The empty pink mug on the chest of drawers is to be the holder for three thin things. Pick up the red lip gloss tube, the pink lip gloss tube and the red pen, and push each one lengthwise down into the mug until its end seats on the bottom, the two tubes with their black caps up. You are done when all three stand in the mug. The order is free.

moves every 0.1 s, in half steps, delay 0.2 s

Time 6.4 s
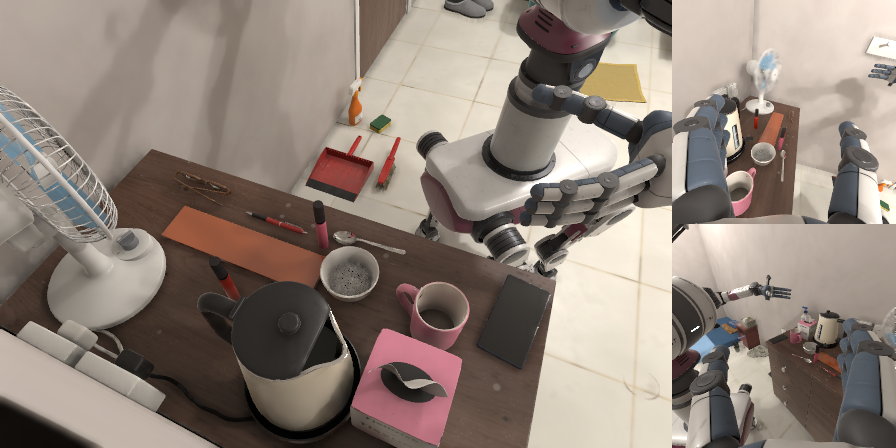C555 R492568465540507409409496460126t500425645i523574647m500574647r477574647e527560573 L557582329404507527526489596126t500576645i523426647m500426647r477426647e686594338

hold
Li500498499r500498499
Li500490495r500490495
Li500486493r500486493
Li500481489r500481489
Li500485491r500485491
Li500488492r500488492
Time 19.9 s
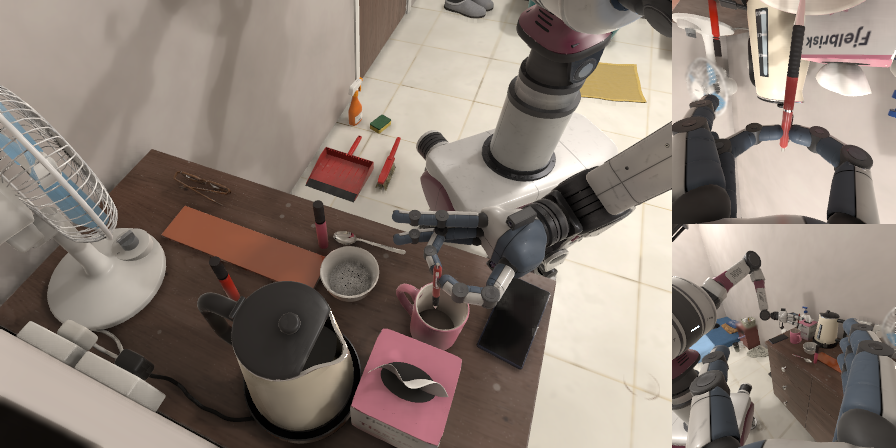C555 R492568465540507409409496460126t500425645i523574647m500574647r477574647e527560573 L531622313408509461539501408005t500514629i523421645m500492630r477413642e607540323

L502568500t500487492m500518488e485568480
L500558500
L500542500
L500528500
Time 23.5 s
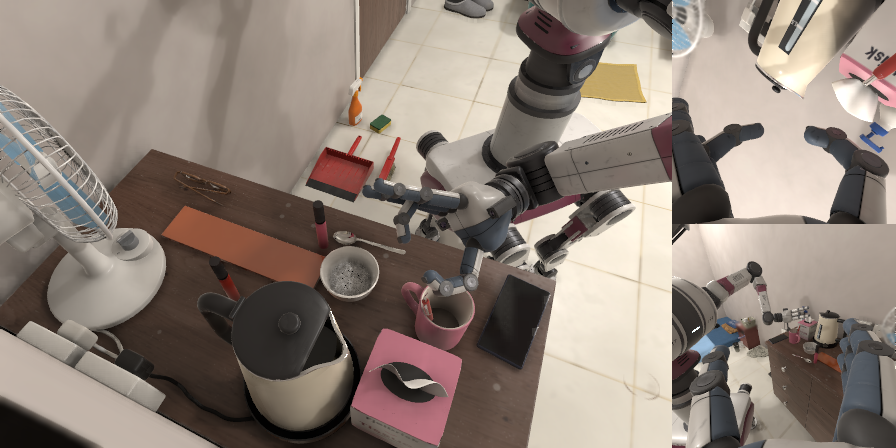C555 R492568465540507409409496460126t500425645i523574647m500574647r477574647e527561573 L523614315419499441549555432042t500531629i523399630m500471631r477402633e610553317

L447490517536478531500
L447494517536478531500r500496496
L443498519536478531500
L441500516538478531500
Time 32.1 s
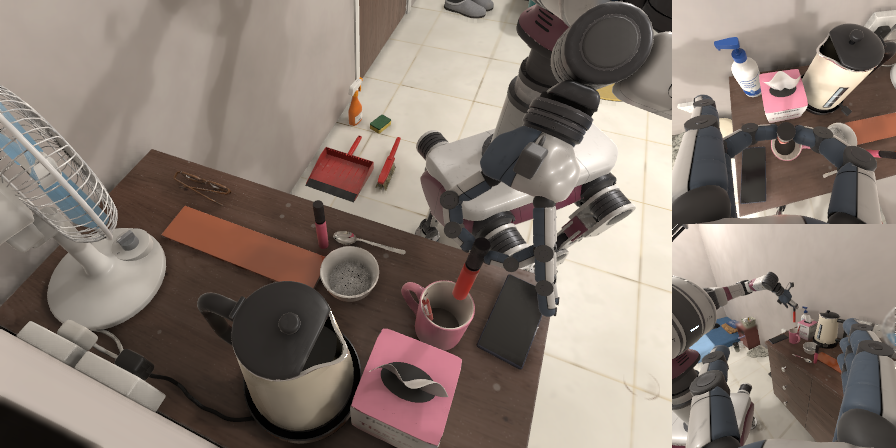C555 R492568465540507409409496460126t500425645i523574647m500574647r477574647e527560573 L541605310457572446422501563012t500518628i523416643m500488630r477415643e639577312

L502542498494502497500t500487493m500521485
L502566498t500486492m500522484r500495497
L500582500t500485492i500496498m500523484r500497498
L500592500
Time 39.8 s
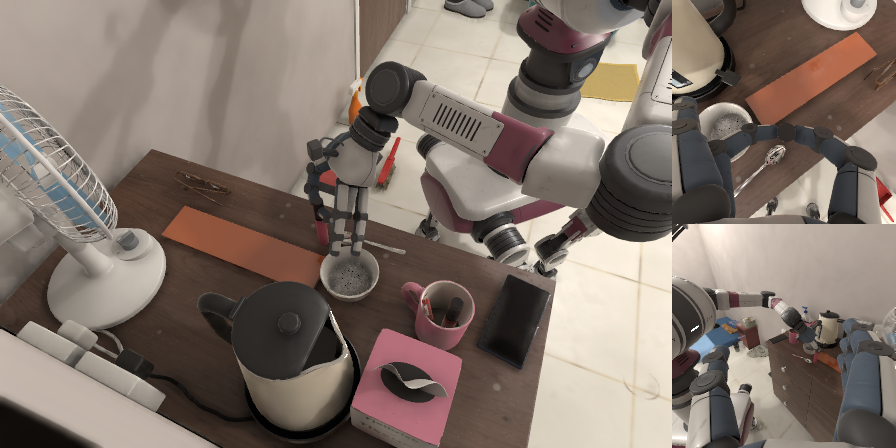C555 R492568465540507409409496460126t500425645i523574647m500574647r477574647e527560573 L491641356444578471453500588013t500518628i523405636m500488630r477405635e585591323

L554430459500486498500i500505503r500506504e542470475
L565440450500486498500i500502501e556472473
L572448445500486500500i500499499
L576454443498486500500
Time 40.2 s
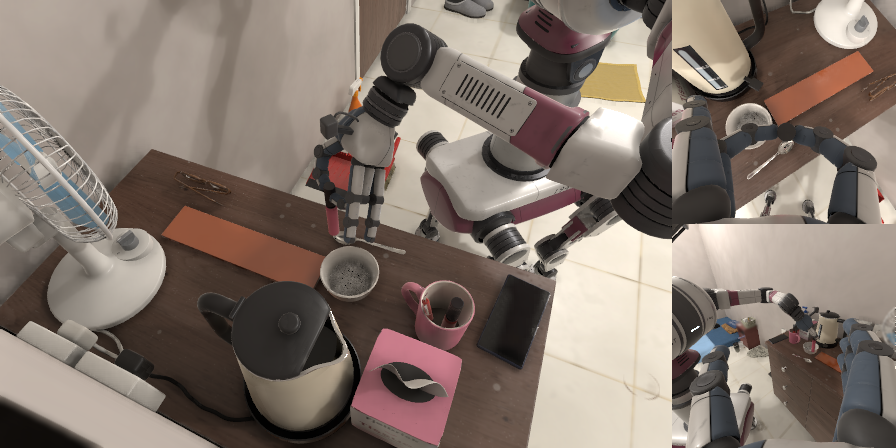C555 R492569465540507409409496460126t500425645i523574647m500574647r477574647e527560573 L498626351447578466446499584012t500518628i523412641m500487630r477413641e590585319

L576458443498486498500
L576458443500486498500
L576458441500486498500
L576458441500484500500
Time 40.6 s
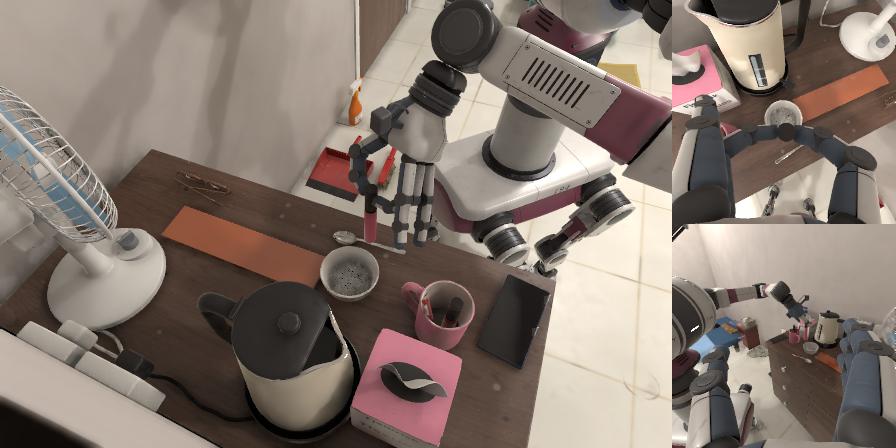C555 R492568465540507409409496460126t500425645i523574647m500574647r477574647e527560573 L514616339450578461438500578012t500518628i523416643m500487630r477415642e605580314

L574460441500484500500
L570466443500484498500
L562474446500486498500
L546494460500486500500
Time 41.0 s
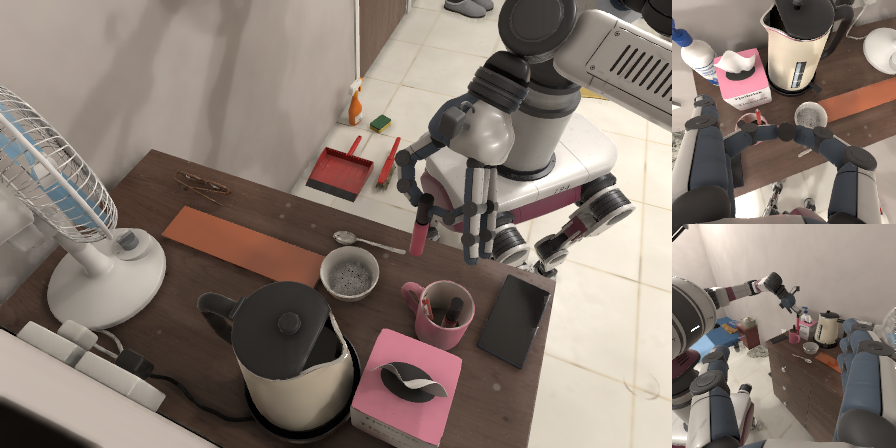C555 R492568465540507409409496460126t500425645i523574647m500574647r477574647e527560573 L530607327455578456430499571012t500518628i523416643m500487630r477415643e623576311

L530510474500488500500
L514510486500492498500
hold
L500500500
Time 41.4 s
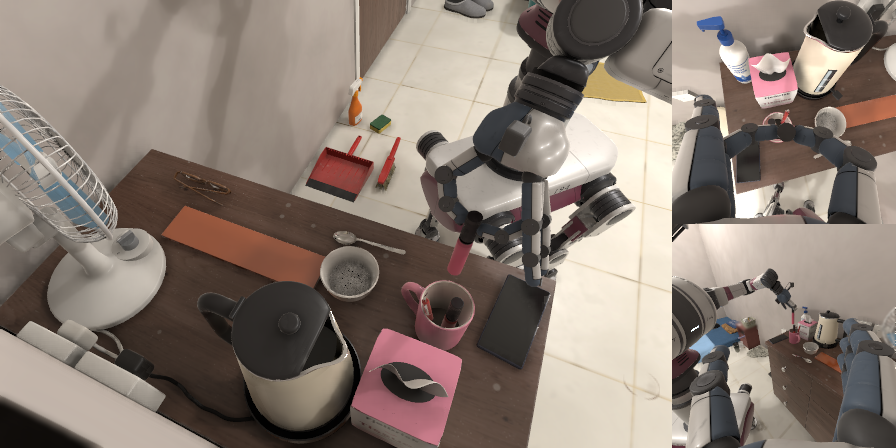C555 R492568465540507409409496460126t500425645i523574647m500574647r477574647e527560573 L541605318459578452423499564012t500518628i523416643m500487630r477415643e634576312

L500500500498500500500
hold
hold
hold
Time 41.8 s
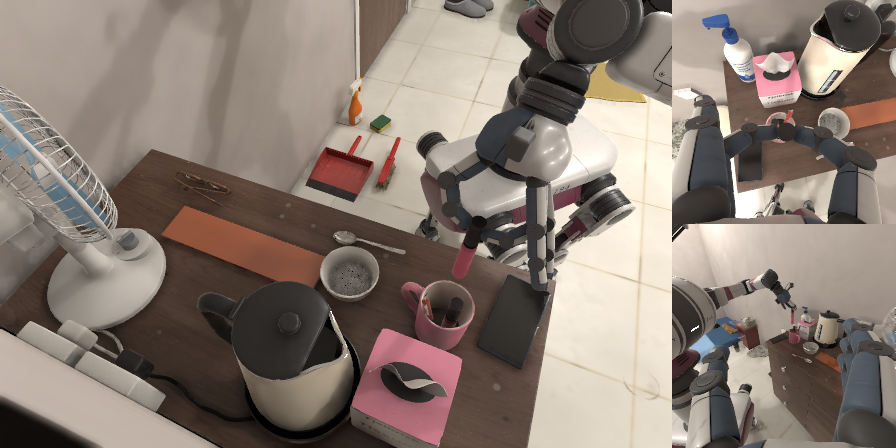C555 R492568465540507409409496460126t500425645i523574647m500574647r477574647e527560573 L541605317460578451422500563012t500518628i523416643m500487630r477415643e634576312

hold
L500520502498500500500t500494497i500494496m500510495r500499499
L502544502496500497500t500489494i500493495m500517490r500497498
L502568500496500497500t500485491i500494496m500522485r500499499
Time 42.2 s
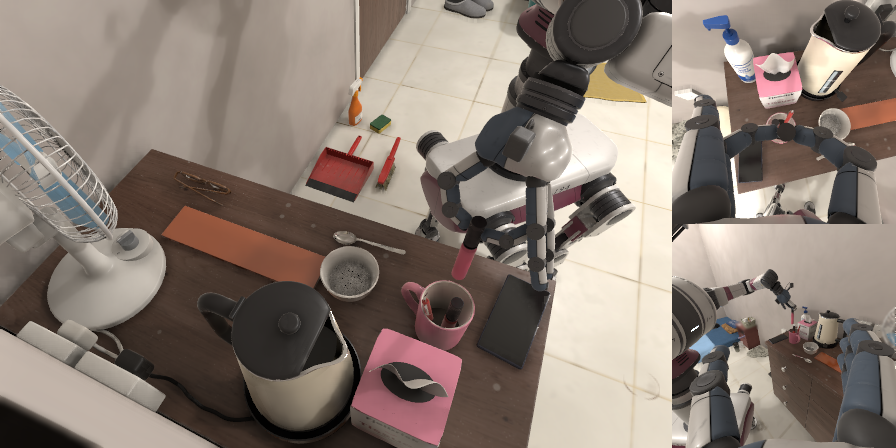C555 R492568465540507409409496460126t500425645i523574647m500574647r477574647e527560573 L541605317461578451422500563012t500518628i523416643m500487630r477415643e634576312

L500582500r500501501
L502590500i500496498m500523485r500503501
L502592500r500502501e504526501
L500586500
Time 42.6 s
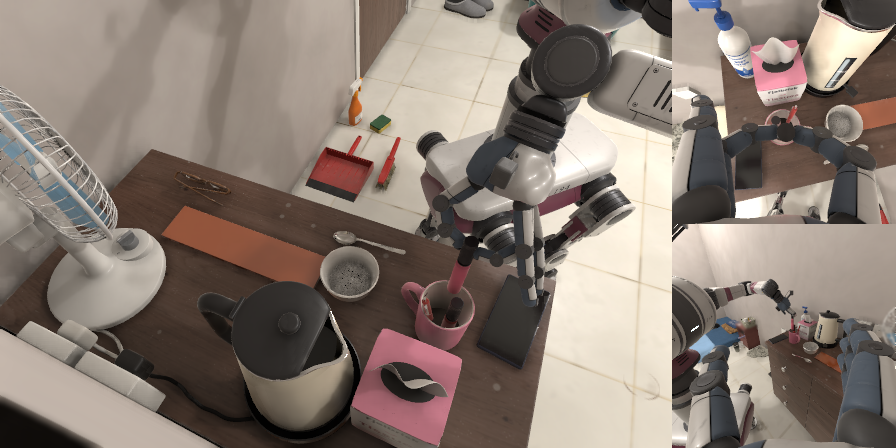C555 R492568465540507409409496460126t500425645i523574647m500574647r477574647e527560573 L541618317462577449422503563011t500517628i523414642m500488630r477414642e635578312

L500578502r500503501
L500556502t500485491i500501500r500503501
L502540500
L500526500i500503502r500504501
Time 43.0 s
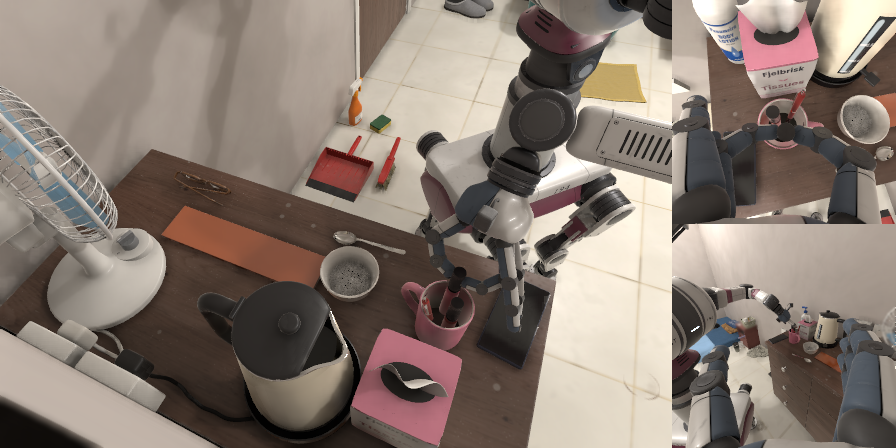C555 R492569465540507409409496460126t500425645i523574647m500574647r477574647e527560573 L541636317461577449422503563011t500517628i523411640m500488630r477417643e635583312

L500518500i500505503m500523484
L500514502
L502516500i500502501
hold
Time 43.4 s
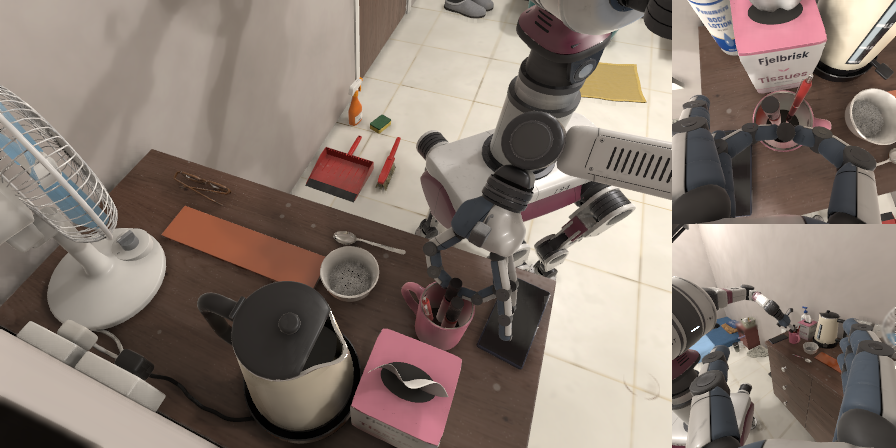C555 R492568465540507409409496460126t500425645i523574647m500574647r477574647e527560573 L541643317461577449422503563011t500517628i523414642m500488630r477422645e634584312

Lt500486492i500501500
L500512498
hold
Li500503501
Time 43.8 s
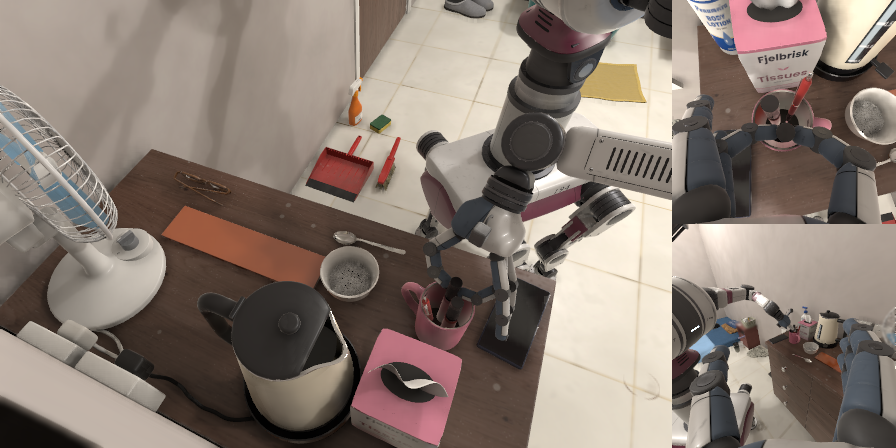C555 R492569466540507409409496460126t500425645i523574647m500574647r477574647e527560573 L542643318461577449423502563011t500517628i523417643m500488630r477423645e634585312

Lt500490495i500502501m500518490
L500508498t500497499i500499500m500506498
L500504498t500501500m500499500
Lt500502500m500498500
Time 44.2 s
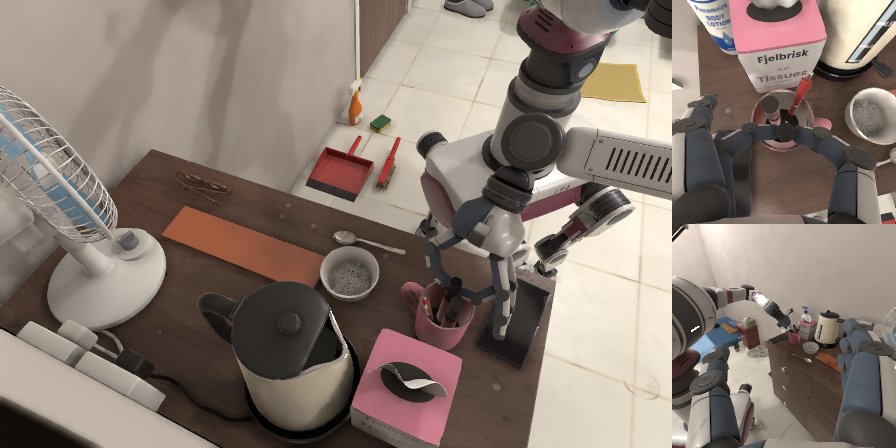C555 R492569466540507409409496460126t500425645i523574647m500574647r477574647e527560573 L541643318461577449423502563011t500517628i523420644m500488630r477423645e634585312

Lt500504500m500497500
Lt500505500i500499499m500495500r500498499
L500498500t500505501i500490494m500494500r500487493
Lt500501501i500488492r500484492
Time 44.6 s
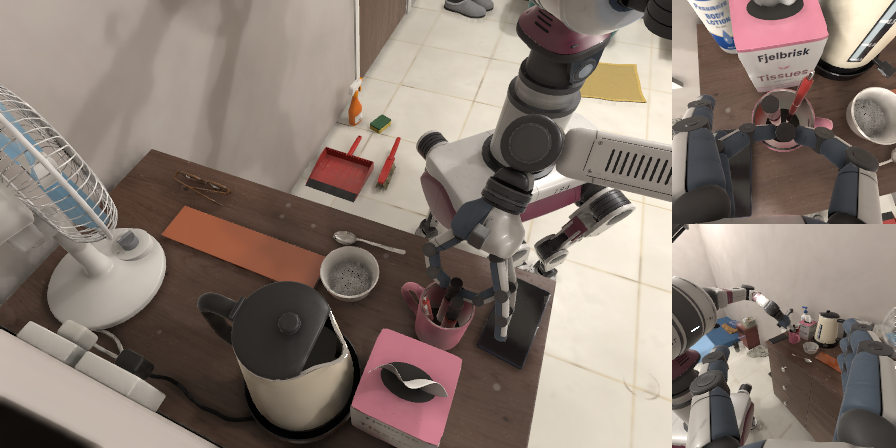C555 R492569465540507409409496460126t500425645i523574647m500574647r477574647e527560573 L542644317462577450423503563016t500519628i523418644m500485630r477423645e634585312

Li500487492m500498501r500482489
Li500489492r500487491
L500484502t500508501i500491493m500491500r500491493
L502458502t500514504m500483506
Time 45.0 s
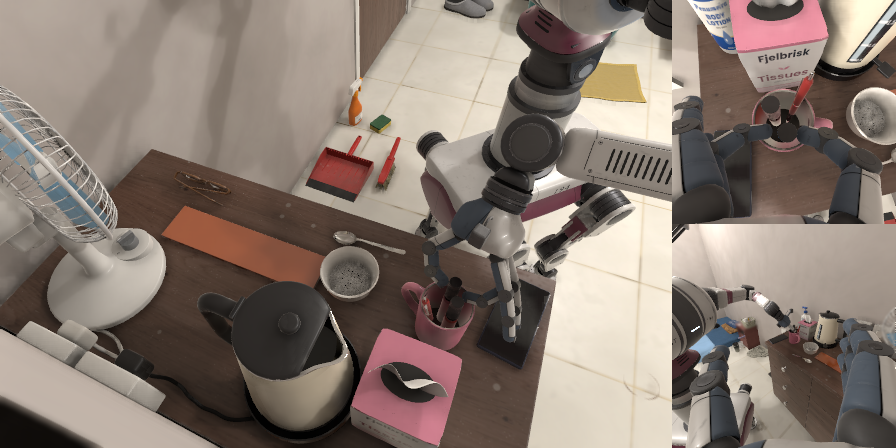C555 R492568465540507409409496460126t500425645i523574647m500574647r477574647e527560573 L542644317461577449423503563025t500522628i523407637m500480630r477407637e634585312

L507430509t500517509m500483509r500497498
L515412520
L524406531t500507505i500499499
L531410538
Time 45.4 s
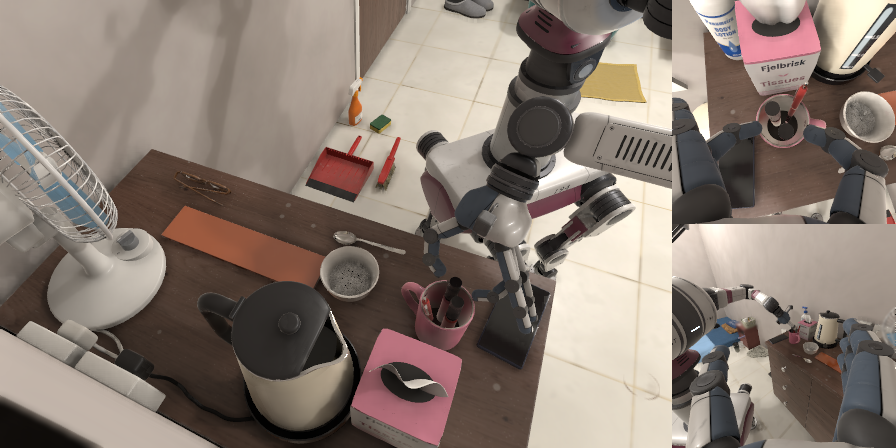C555 R492568465540507409409496460126t500425645i523574647m500574647r477574647e527560573 L542635318461577450423502563049t500533633i523398630m500466636r477398630e635583312

L531424538
L524444531
L515466520
Lt500501500
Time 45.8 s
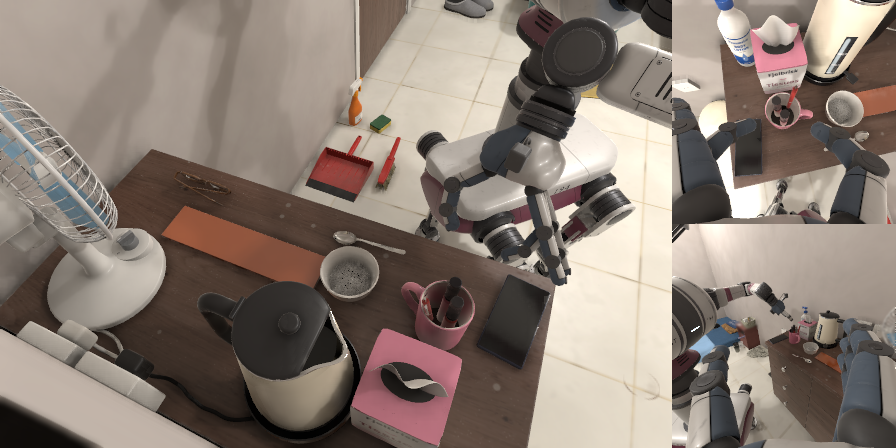C555 R492568465540507409409496460126t500425645i523574647m500574647r477574647e527560573 L548617326461577449423502563061t500540638i523399630m500461640r477398629e637578312

L502498502i500498498
hold
hold
hold
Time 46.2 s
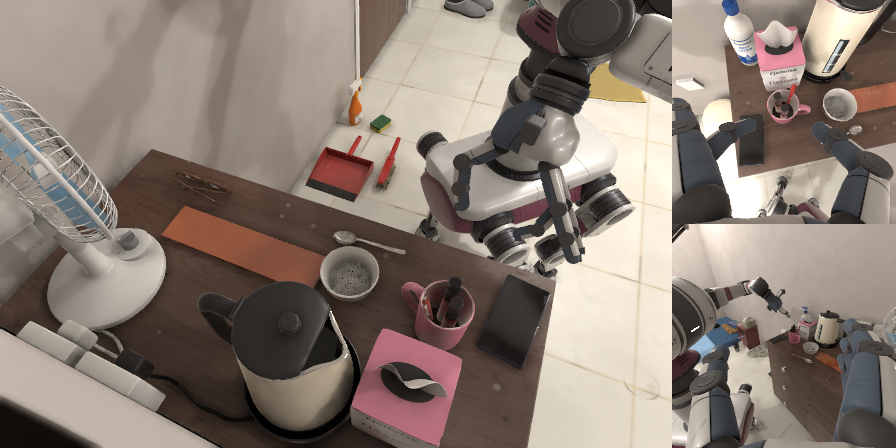C555 R492568465540507409409496460126t500425645i523574647m500574647r477574647e527560573 L550612328461577449422502563062t500541639i523399630m500461640r477398629e637577312

hold
hold
hold
hold
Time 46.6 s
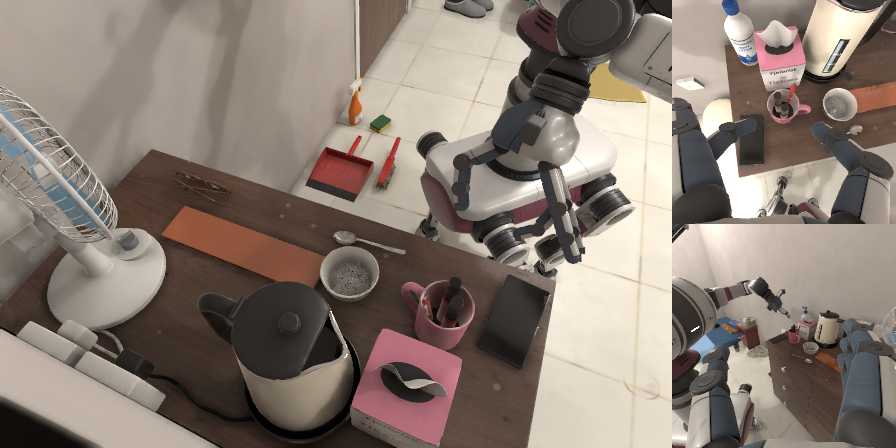C555 R492568465540507409409496460126t500425645i523574647m500574647r477574647e527560573 L550612328461577449422503563062t500541639i523399631m500461640r477398629e637577312

hold
hold
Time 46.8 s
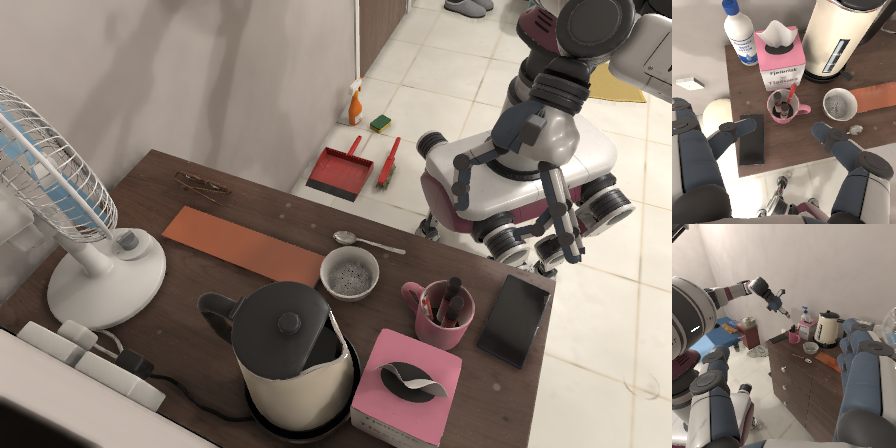C555 R492568465540507409409496460126t500425645i523574647m500574647r477574647e527560573 L550612328461577449422503563062t500541639i523399631m500461640r477398629e637577312

hold
hold
hold
hold
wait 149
done
